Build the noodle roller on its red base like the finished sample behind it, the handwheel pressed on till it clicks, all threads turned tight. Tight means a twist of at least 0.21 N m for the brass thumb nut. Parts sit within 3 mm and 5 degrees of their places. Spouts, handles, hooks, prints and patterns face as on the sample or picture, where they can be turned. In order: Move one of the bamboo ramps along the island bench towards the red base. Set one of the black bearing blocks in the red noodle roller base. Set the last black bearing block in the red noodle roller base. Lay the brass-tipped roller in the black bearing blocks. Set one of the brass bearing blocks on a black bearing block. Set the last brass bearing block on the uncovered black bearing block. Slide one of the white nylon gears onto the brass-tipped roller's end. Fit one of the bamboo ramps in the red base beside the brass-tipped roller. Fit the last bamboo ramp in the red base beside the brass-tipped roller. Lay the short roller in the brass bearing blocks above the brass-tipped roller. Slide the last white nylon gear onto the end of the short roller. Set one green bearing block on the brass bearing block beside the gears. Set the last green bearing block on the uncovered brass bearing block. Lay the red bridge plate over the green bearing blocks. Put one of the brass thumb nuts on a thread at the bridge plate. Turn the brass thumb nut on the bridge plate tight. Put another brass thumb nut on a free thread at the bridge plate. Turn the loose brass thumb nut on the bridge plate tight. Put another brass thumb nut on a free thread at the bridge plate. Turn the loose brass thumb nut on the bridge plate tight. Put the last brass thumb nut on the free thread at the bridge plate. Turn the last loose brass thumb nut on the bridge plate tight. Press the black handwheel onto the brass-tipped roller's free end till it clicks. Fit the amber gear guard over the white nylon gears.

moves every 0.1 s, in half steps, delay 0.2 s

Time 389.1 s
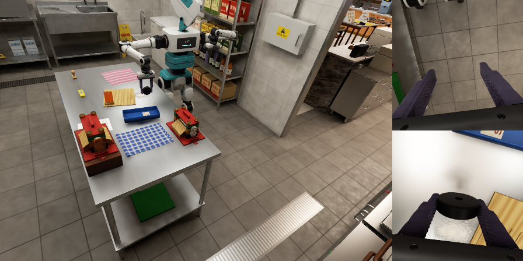C539 R429726639499600500411499455068e378658694 L556687723500600500585500552080e607638775

R598498467499492498500
R596496466499492498500
R581500474
R559500480499496498500
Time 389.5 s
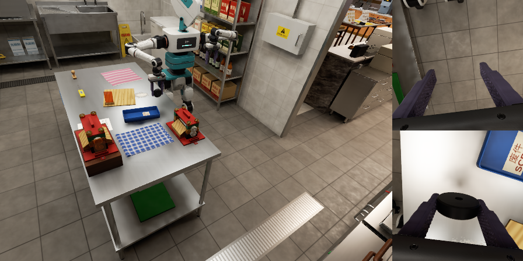C539 R451726632500600500413500450068e394657680 L556687723500600500585500552080e607638775

R530498489
R509498498
hold
hold
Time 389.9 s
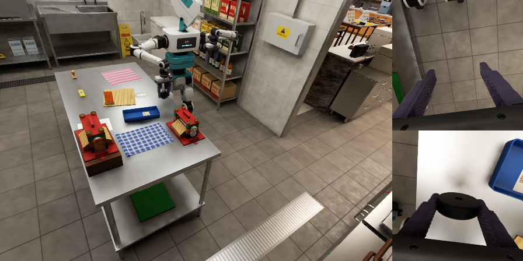C539 R460726629500600500414500449068e400657676 L556687723500600500585500552080e607638775

B502500500
B508500500
B521500500
R502502496501500502500 B535500500
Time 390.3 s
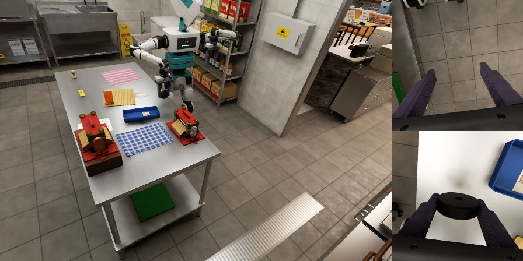C539 R460726628501600499414500449068e401657675 L556687723500600500585500552080e608638774

B547500500
R503502497 B555500500
B558500500
B558500500
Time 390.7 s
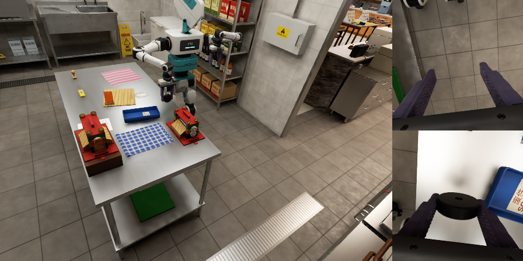C539 R470726612500600500414500449068e411657659 L566687706500600500585500552080e618638758

B553500500
B544500500
B532500500
B519500500
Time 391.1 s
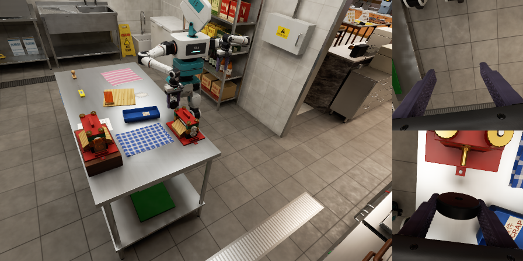C539 R481726593500600500414500449068e421657642 L578688687499600500585500552080e628638741

hold
hold
hold
hold
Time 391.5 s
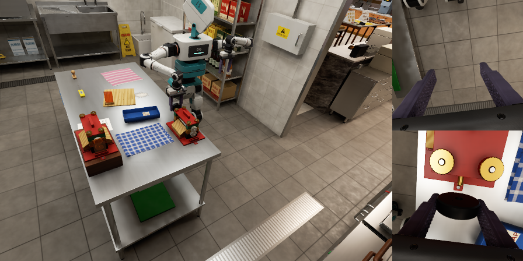C539 R485726587500600500414500449068e426657634 L581688681499600501585500552080e633638733

hold
hold
hold
R500514497
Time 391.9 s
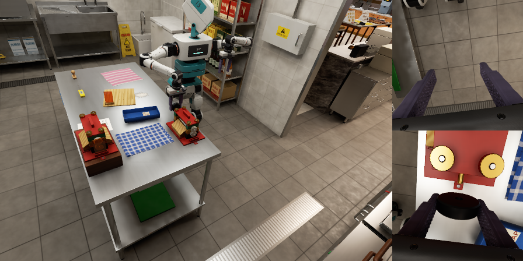C539 R485726587500600500414500449068e426657634 L581687682500600500585500552080e632638733

R502534496
R500550497
R500556497
R502550499
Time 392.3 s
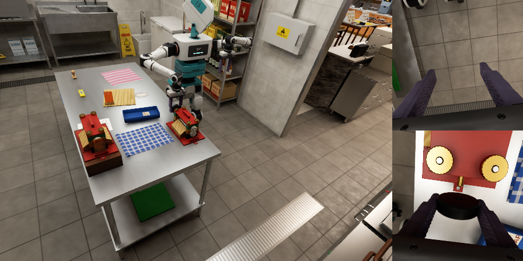C539 R485733587500600500414500449068e427659634 L581687681500600500585500552080e632638733

R500536500
R500518500
hold
hold
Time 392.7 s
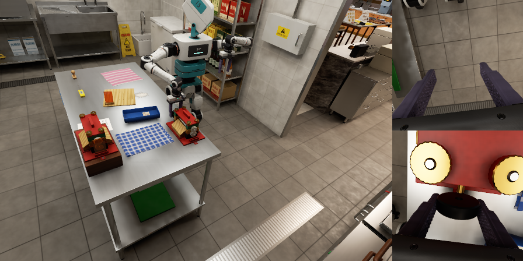C539 R485741586500600500414500449068e427661634 L581687681500600500585500552080e632638733

hold
hold
hold
R498498501
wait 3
R502500499
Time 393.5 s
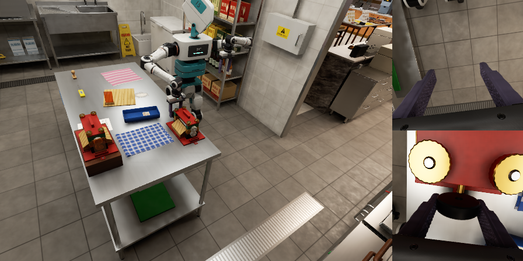C539 R485741587500600500414500449068e427662634 L581687681500600500585500552080e632638733

R503502495
R505502490
R505500490
R506498492
R508498491
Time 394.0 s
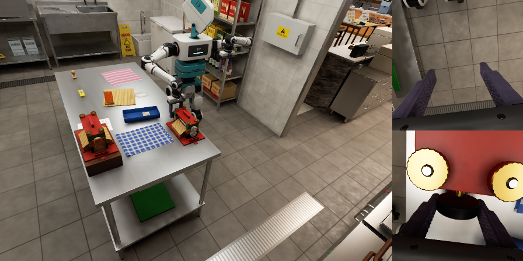C539 R486741585500600500414500449068e429662633 L581687681500600500585500552080e632638733

R508500491
R505500493499500498500
hold
hold
